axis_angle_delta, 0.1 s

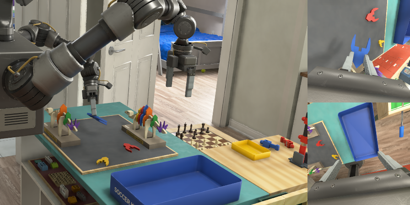R 567 -264 1164, 0 0 -100, 0 -100 0, 110. L 511 297 884, -9 -55 -83, -36 -76 55, 31. Camera -279 -1478 1577, 50 81 -30, 86 -50 9

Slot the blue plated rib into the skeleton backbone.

right position: 0.0 0.0 0.0; rotation: -0.37 -0.43 0.82 0.1
left position: -3.1 1.1 2.5; rotation: -0.07 0.63 0.77 20.8; gripper: 2.0
